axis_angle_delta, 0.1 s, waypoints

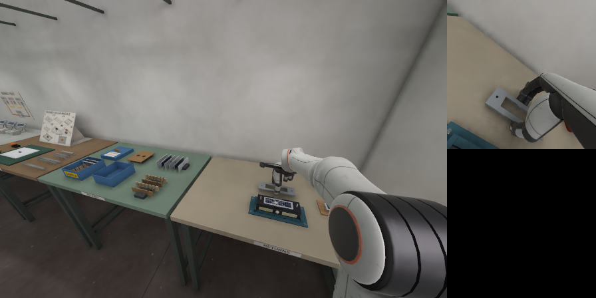R 701 -16 28, 2 0 -100, 99 -13 2, 55, tips 21 27 177, 33 104 178, 9 104 178, -14 60 80, -31 59 72. Base. Camera 32 170 576, 88 14 -45, 15 -99 0

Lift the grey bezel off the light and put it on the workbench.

position: 0.0 0.0 0.0; rotation: 0.16 0.00 0.99 0.6; gripper: 5.9; thumb: 0.0 -0.2 0.0; index: 0.0 0.3 0.0; middle: 0.0 0.3 0.0; ring: 0.0 0.0 0.0; little: 0.1 0.0 0.0
base: 0.0 0.0 0.0
